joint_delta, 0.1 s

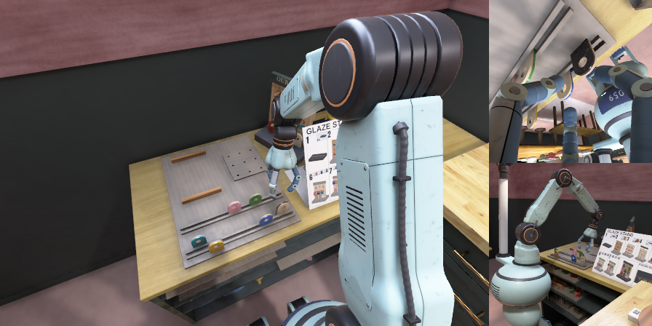R joints 14 25 105 7 62 151, 373 -74 120, -32 16 -93, -93 -21 29, 48, tips 0 -17 147, 34 19 147, -34 19 147. Torso joints 270. Base. Camera 45 180 697, 61 -25 -75, -38 -92 0

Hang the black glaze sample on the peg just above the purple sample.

R509548451493562587499t500500500i499500500m500500501 B500500500
